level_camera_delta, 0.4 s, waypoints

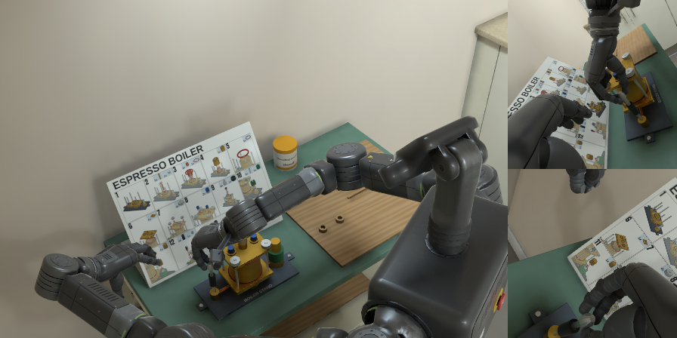R -169 1148 955, 0 100 0, -87 0 49, 9, tips 11 34 124, 25 60 126, 6 56 124, -10 43 56, -22 42 51. L -319 1073 856, 19 96 22, -61 28 -74, 96, tips 15 12 123, 21 -106 124, 4 -106 125, -13 -107 122, -28 -104 102. Base. Camera 1281, -4 66 75, 100 6 0

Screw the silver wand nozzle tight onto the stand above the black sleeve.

R500499501500462501512t504495500i499505499m500508501r500498508l501497506 L500500501 B500500500
